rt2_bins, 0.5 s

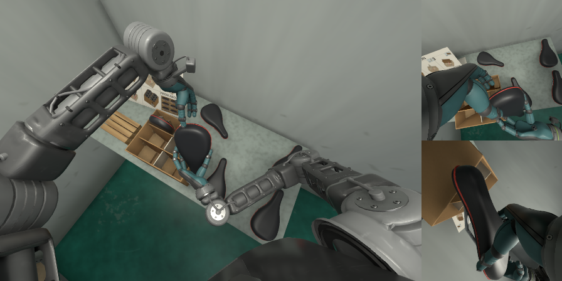R 395 -67 349, 81 -59 7, 59 78 -21, 96, tips 16 -14 122, 22 108 123, 5 108 125, -11 106 122. L 464 -94 466, -55 24 -80, -58 58 57, 61, tips 15 -7 125, 24 -84 126, 6 -82 126, -10 -40 66. Base. Head -30 68. Camera 209 -29 896, 32 -19 -93, -50 -86 0

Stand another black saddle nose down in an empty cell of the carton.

0 128 128 128 128 128 128 10 129 127 128 128 127 127 128 128 128 128 128 128 110 134 100 131 129 126 130 128 124 128 128 135 128 128 135 128 128 128 128 128 128 128 128 128
